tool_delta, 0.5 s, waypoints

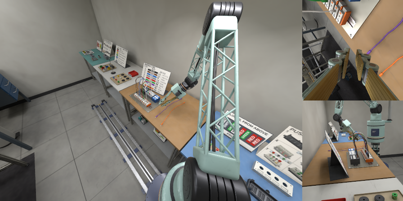R 107 722 700, -71 68 -14, 69 66 -30, 19. Base. Head -20 44. Camera 861, 0 70 72, 100 0 0

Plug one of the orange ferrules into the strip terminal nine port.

R430561515466450557500 B500500500
